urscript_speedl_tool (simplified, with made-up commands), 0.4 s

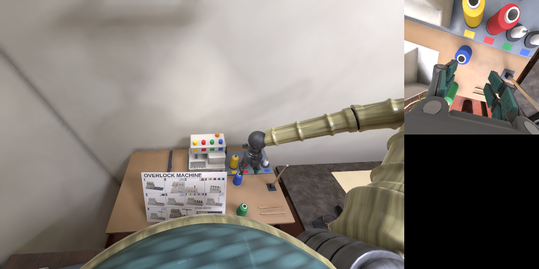R 259 747 446, 1 100 -8, 100 0 5, 67. Base. Head -13 46. Camera 920, 0 72 70, 100 0 0

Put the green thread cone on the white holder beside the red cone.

speedl(in_tool([-0.218, -0.068, 0.039, 0.01, -0.17, 0.00]), a=5)
rq_move(96)
set_base([0.000, 0.000, 0.000])
set_head([0.00, 0.00])
